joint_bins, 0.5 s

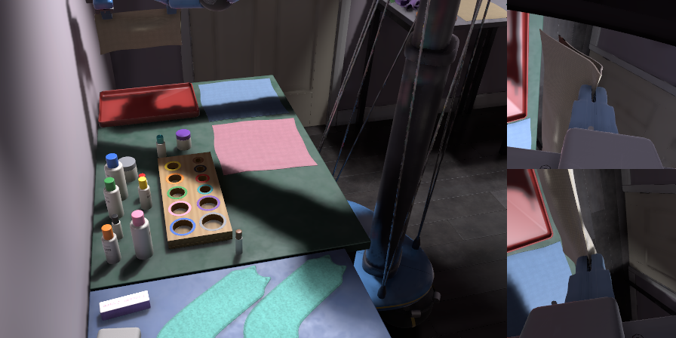R joints -36 46 64 -30 -107 -10, 626 52 1083, 29 -38 -88, 53 -70 48, 2. L joints 6 48 55 33 -82 33, 775 166 1083, 38 -50 -78, 47 -62 63, 2. Torso joints 772. Base. Camera -160 1284 1565, 31 -74 -60, -92 -39 1

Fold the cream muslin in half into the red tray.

126 135 118 125 129 131 0 131 132 123 133 130 124 2 128 128 128 128
